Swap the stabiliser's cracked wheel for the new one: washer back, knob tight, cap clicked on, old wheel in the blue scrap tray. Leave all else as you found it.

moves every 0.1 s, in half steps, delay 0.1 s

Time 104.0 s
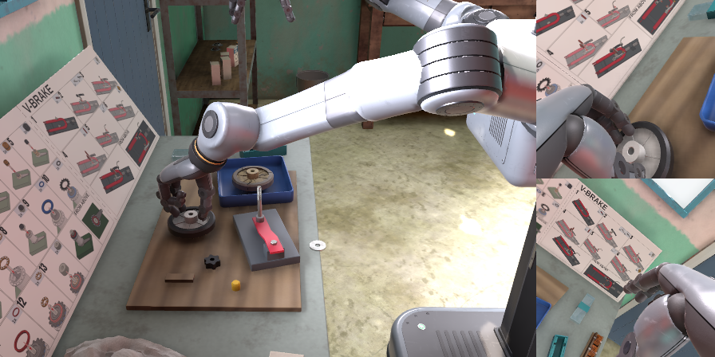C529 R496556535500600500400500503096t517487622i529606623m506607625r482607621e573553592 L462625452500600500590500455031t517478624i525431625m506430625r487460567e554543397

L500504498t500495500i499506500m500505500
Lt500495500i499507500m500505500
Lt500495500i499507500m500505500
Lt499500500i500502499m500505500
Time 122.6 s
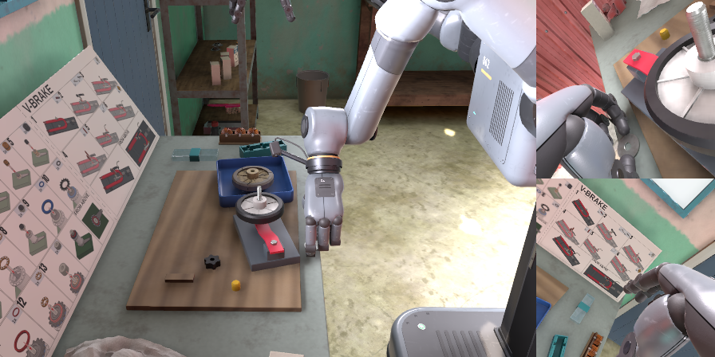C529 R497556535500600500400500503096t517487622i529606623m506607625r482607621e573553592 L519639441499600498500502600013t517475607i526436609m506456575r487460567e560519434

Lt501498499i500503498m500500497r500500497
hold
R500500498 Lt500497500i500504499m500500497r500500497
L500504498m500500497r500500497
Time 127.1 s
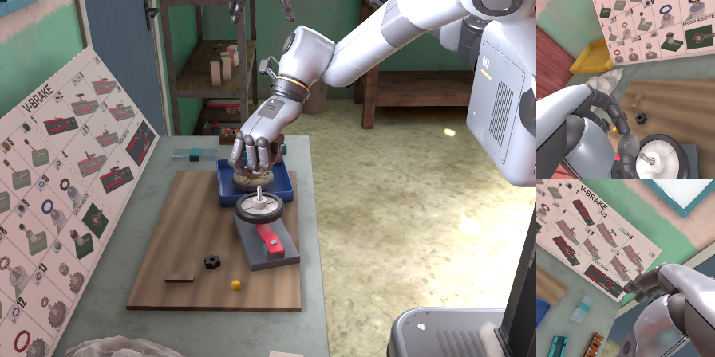C529 R496556535500600500400500503096t517487622i529606623m506607625r482607621e573553592 L495604449499600498565502576012t517474608i526435609m506456565r487458558e567516408

L502516498e492510494
L502524498e487518489
L500528498e485520489
L500526500e486518493
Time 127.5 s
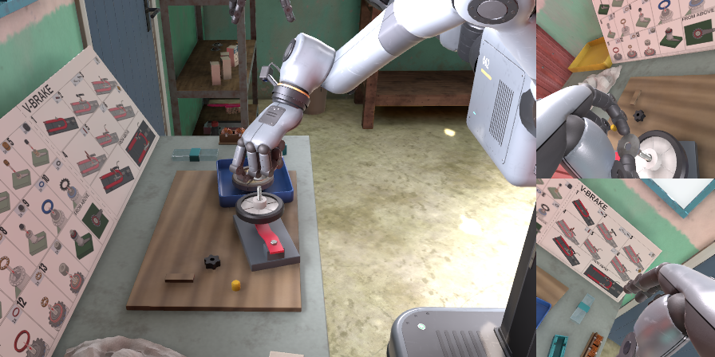C529 R496556535500600500400500503096t517487622i529606623m506607625r482607621e573553592 L495608449499600498565502576012t517474608i526435609m506456565r487458558e564519406

L500522500e490512499
L500516500
hold
hold
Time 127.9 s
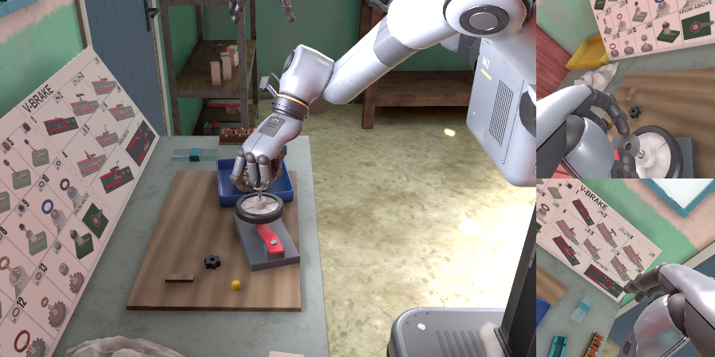C529 R496556535500600500400500503096t517487622i529606623m506607625r482607621e573553592 L495612449499600498565502576012t517474608i526435609m506456565r487458558e563521406

hold
L500502500
L500506500
L502512500
L502514500
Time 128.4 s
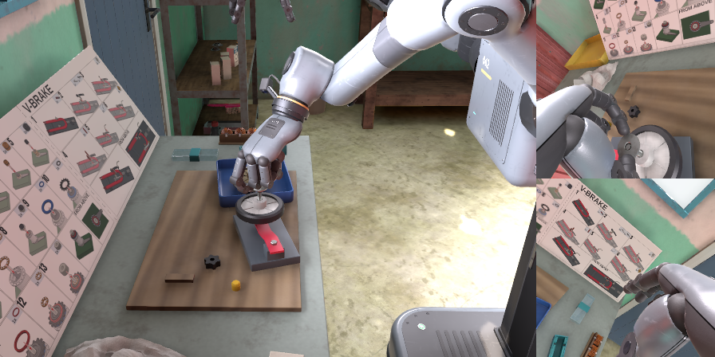C529 R496556535500600500400500503096t517487622i529606623m506607625r482607621e573553592 L495613449499600498565502576012t517474608i526435609m506456565r487458558e562521406

L500518500
L500522500
L500520500
L500516500
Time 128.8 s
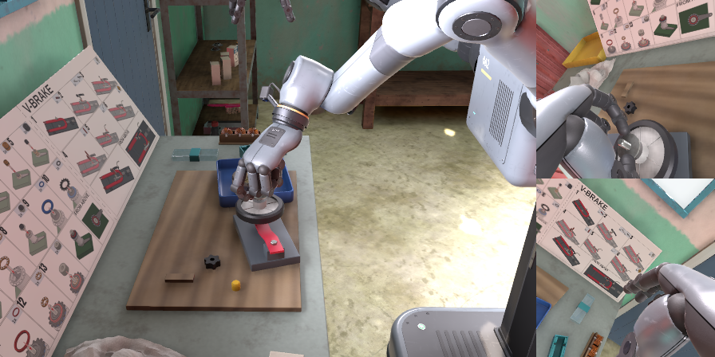C529 R496556535500600500400500503096t517487622i529606623m506607625r482607621e573553592 L495617449499600498565502576012t517474608i526435609m506456565r487458558e561523407

hold
hold
hold
L500502500t500499499i500502499
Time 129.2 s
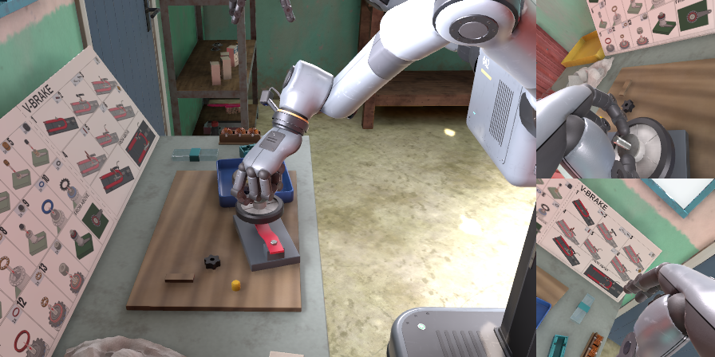C529 R496556535500600500400500503096t517487622i529606623m506607625r482607621e573553592 L495618449499600498565502576012t517474608i526435609m506456565r487458558e560523407

Lt500500499i500501500
Lt500501500i500499500
Lt500502500i500498500
Lt500503501i500497500
Lt500504500i500495500m500500501r500500501
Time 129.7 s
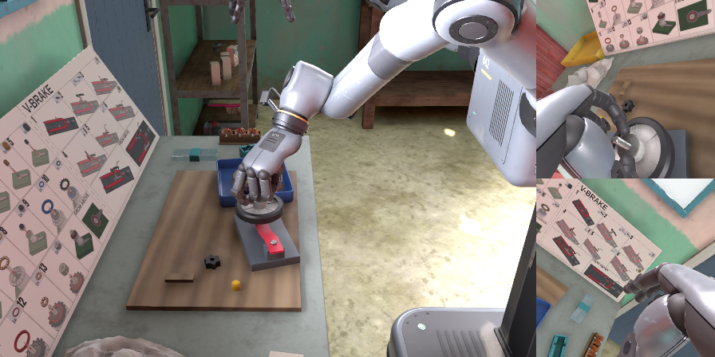C529 R496556535500600500400500503096t517487622i529606623m506607625r482607621e573553592 L495619449499600498565502576014t517475608i526434609m506456565r487458558e560524407

Lt500509501i501491500m500501505r500501504
L500496500i501491500m500501507r500501505
L500478500t500505500m500500506r500501506
L500456500500504500500m500499505r500500505
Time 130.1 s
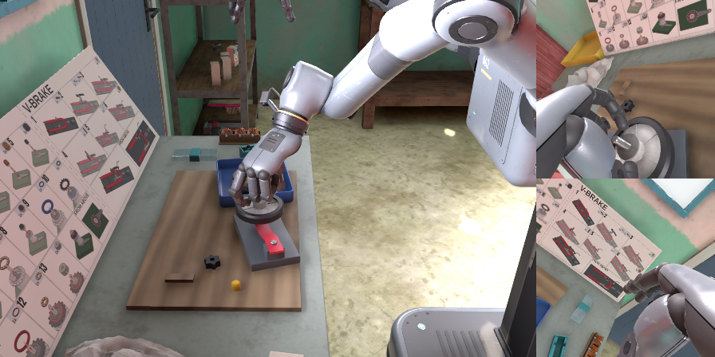C529 R496556535500600500400500503096t517487622i529606623m506607625r482607621e573553592 L495618449499600498565502576027t517484609i527425609m506457571r487460562e561523407

L498450496500528500500
L493456490500554498500r500500502e536504430
L478476471500566498500m500500501e533532406
L461496452502570498500e533550404
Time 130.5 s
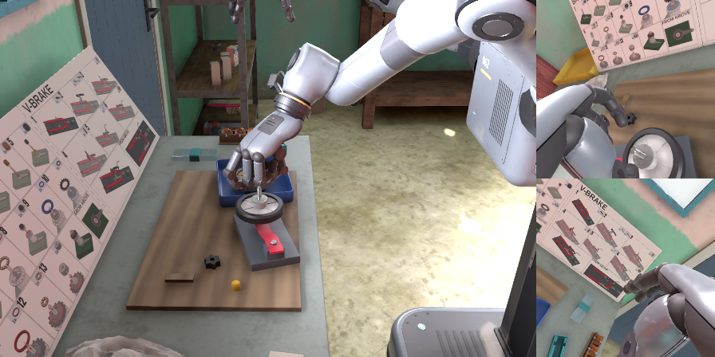C529 R497556535500600500400500503096t517487622i529606623m506607625r482607621e573552592 L494608448499600498583502555028t517484608i527423609m506456574r487460566e567524393

L445516439502570498500e531560414
L438528432500570500500e524560429
L440536433500572500500e517546453
L449536443502570500500e507528476
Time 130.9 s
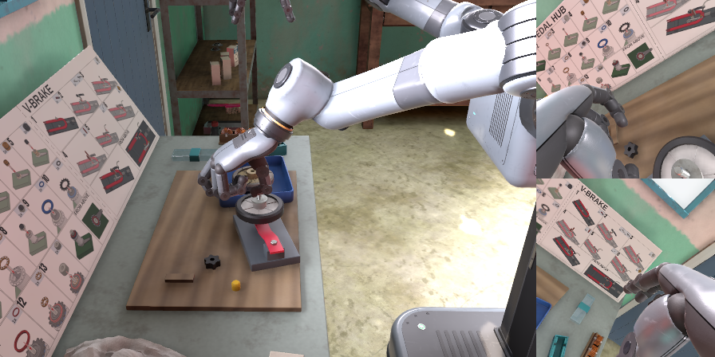C529 R496556535500600500400500503096t517487622i529606623m506607625r482607621e573553592 L482612435500600499600500506028t517484608i527423609m506456575r487460566e572535379

L462528458502566500500e499518490
L473516472502562500500e492518496
L485508485500544500500e492518496
L494504494500520502500
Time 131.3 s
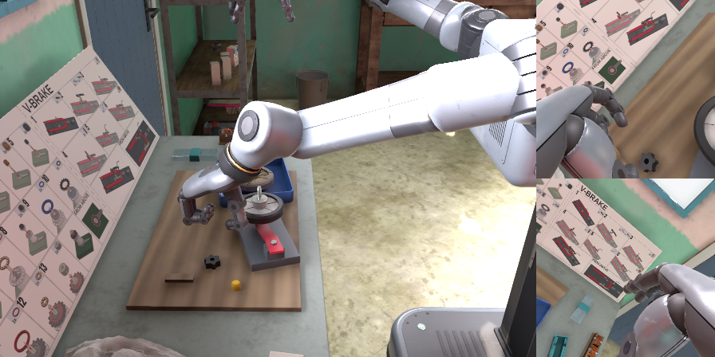C529 R496556535500600500400500503096t517487622i529606623m506607625r482607621e573553592 L474617427500600500592500460028t517484608i527423609m506456575r487460566e571539377

hold
hold
hold
Lt500501501i500498502m500500501
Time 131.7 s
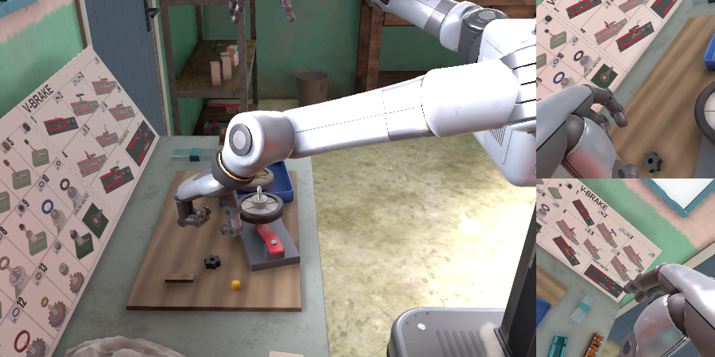C529 R496556535500600500400500503096t517487622i529606623m506607625r482607621e573552592 L474617426499600500590500456028t517484608i527423609m506456575r487460566e572540377

Lt500505508i500492510m500499514
Lt500515514i501481515m500488534
Lt500524513i502476511m500458546
Lt500522506i502481504m500444535
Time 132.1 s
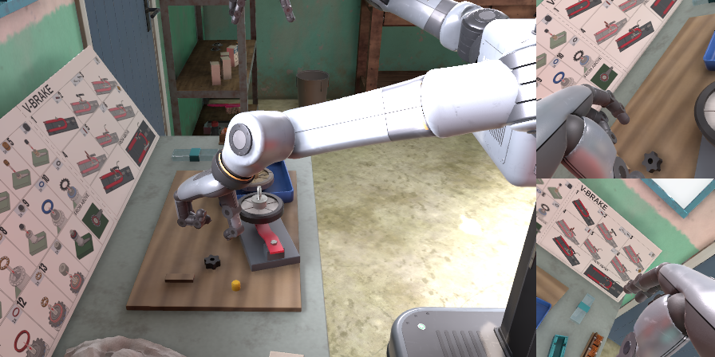C529 R496556535500600500400500503096t517487622i529606623m506607625r482607621e573552592 L474617426499600500590500456057t517498622i528404624m506445609r487460566e572540377

Lm500450516
Lt500506498i500497499m500472502
Lm500488500
Lt500502500
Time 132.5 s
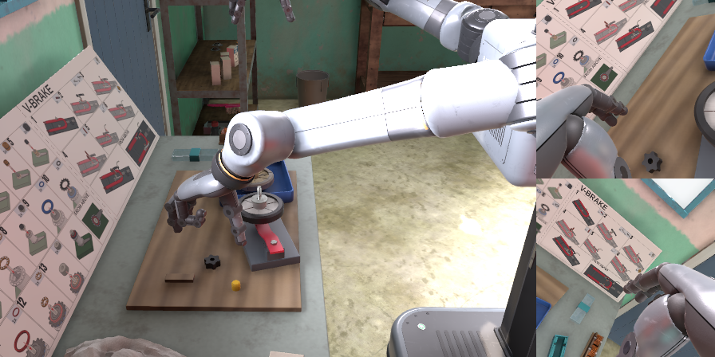C529 R496556535500600500400500503096t517487622i529606623m506607625r482607621e573552592 L474617426500600500590500456096t517511622i529395624m506396625r487460566e572540377

L500502500t500489502i500503500m500505500
L500512500t500483502i499507500m500512500
L500520500t500483502i499510500
L500520500t500488500m500511500
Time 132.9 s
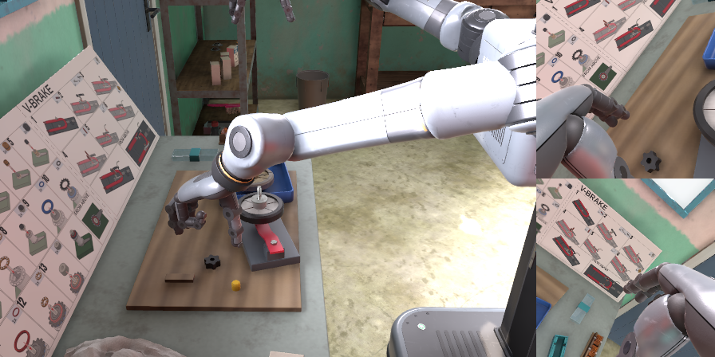C529 R496556535500600500400500503096t517487622i529606623m506607625r482607621e573552592 L474620426500600500590500456077t517498624i528406626m506403625r487460566e571541377

L500516500t500489500i499507499m500511500
Lt500494500i499509500m500512500
Lt500495500i499510500m500510500
Lt501492499i500501500m500502499
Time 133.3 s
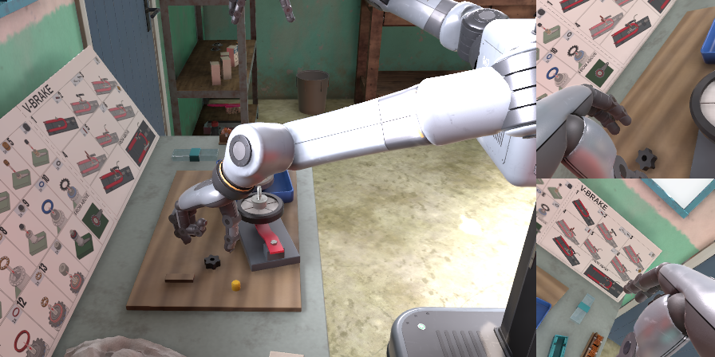C529 R496556535500600500400500503096t517487622i529606623m506607625r482607621e573552592 L474622426500600500590500456056t517489624i527416625m506417625r487460566e570541377

Lt500502500i500499500m500500499
Lt500499500i500502500m500502500
Lt500489499i499509499m500509499r500500499
Lt500501500i500499500m500500501
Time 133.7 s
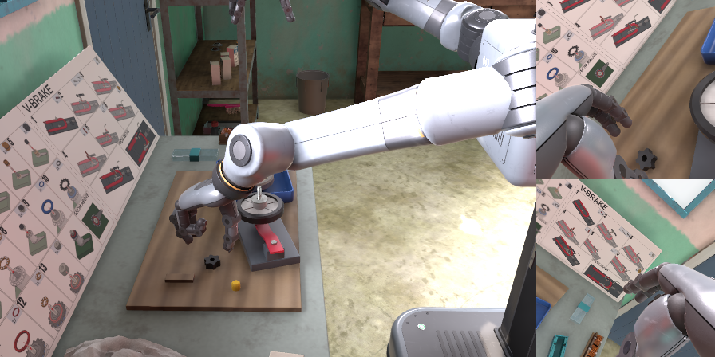C529 R496556535500600500400500503096t517487622i529606623m506607625r482607621e573552592 L474622426500600500590500456053t517487624i527417625m506418624r487460566e570541377

Lt500502500i500501500m500500501r500500501
Lm500498500r500500501
hold
hold
L500520500t500496500i500504500m500504500
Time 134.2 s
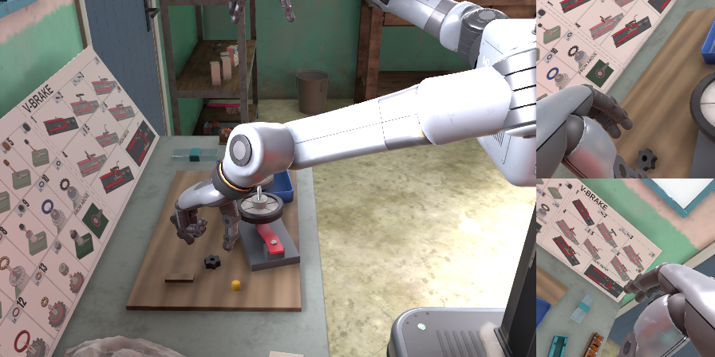C529 R496556535500600500400500503096t517487622i529606623m506607625r482607621e573552592 L474622426500600500590500456050t517487624i527420625m506420624r487460567e570541377

L500536500t500494500i500505500
L500540498500500498500i499506500m500504501
L500532498t500495500i499506500m500504500
L500524500t500496500i499506500m500505500
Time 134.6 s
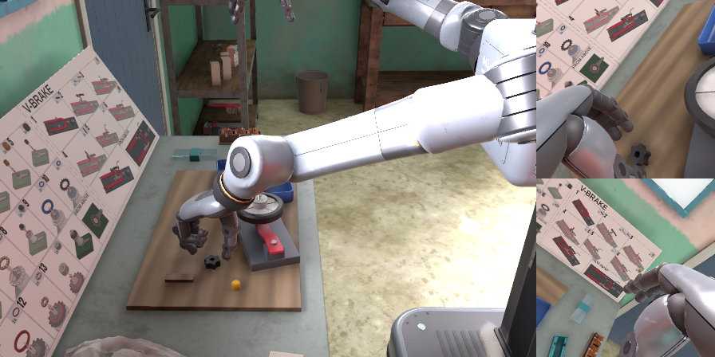C529 R496556535500600500400500503096t517487622i529606623m506607625r482607621e573552592 L474629426500600500590499456040t517482624i526425625m506424625r487460567e568544378

L500518500t500496500i499506500m500505500e494502506
L500512500t500496500i499506500m500505500
L500506500t500496500i499507500m500505500
L500504500t500496500i499507500m500505500
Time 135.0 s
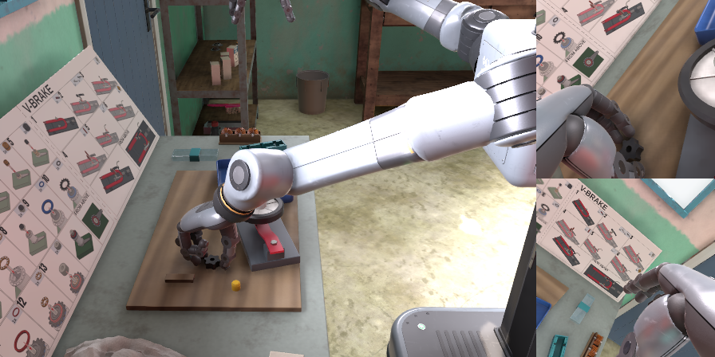C529 R496556535500600500400500503096t517487622i529606623m506607625r482607621e573553592 L474632426500600500590500456029t517477624i525432625m506430625r487460567e567544379

Lt500495500i499507499m500505500
L502504498t500498500m500505500
Lt500500499i500502499m500505500
Lm500505500
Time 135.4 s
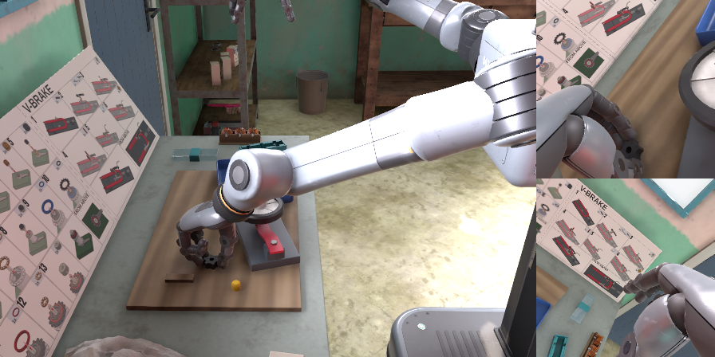C529 R497556535500600500400500503096t517487622i529606623m506607625r482607621e573553592 L473632426500600500590500456023t517475624i525436625m506436625r487460567e567544379

L502504498t500498500i500502500m500501500
Lt501492499i500504499m500501499r500500499
Lt501487498i499507498m500503498r500500497
L502502498500496500500t501484496i499509497m500505497
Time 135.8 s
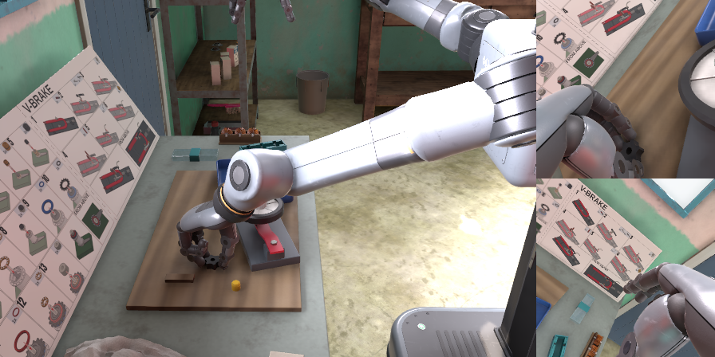C529 R497556535500600500400500503096t517487622i529606623m506607625r482607621e573553592 L474632426500600500590500456022t517475624i525436625m506438625r487460566e567544379

L502486500500476500500t501486497m500506498r500500497
L506470502498452498500m500506498r500500497
L511452515500428500500r500500497e511500491
L519442527500412502500r500500497
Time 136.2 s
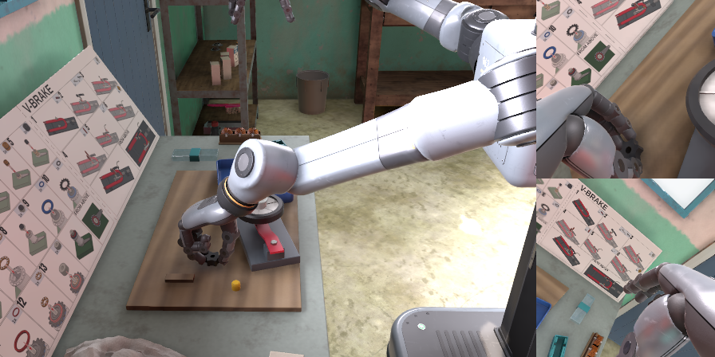C529 R496556535500600500400500503096t517487622i529606623m506607625r482607621e573553592 L475628426501600499598499479020t516474624i525437625m506438624r487460562e569544377

L526440534500404502500
L530440540500402500500r500500497e467468548
L534444542500402500500e458462566
L537448546500404498500e456464578
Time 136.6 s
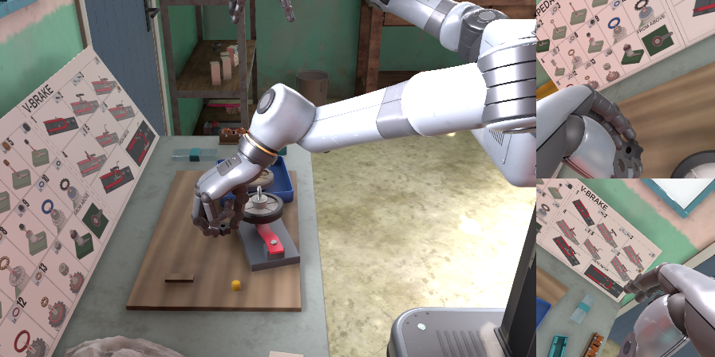C529 R496556535500600500400500503096t517487622i529606623m506607625r482607621e573552592 L480615434500600501588500548020t516474624i525437625m506438624r487460559e564538385

L539452546500404498500r500499499e455470586
L539456546498402498500e461468594
L538462544498402498500e465476596
L534472542500402496500r500499499e473480595
